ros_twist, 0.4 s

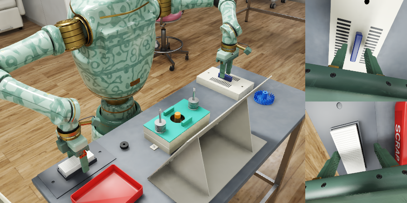R 369 -449 835, 1 1 -100, 100 -1 1, 78. L 432 314 868, 1 0 -100, 0 -100 0, 40. Base. Camera 1017 -725 1536, -59 57 -58, 71 70 -3

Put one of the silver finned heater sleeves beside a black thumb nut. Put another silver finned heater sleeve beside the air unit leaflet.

right_twist: {linear: {x: 0.063, y: 0.151, z: 0.125}, angular: {x: 0.00, y: 0.01, z: 0.00}}
right_gripper: {position: 0.075}
left_twist: {linear: {x: -0.049, y: -0.137, z: 0.134}, angular: {x: 0.00, y: -0.01, z: 0.00}}
left_gripper: {position: 0.058}
cmd_vel: {linear: {x: 0.000, y: 0.000}, angular: {z: 0.000}}
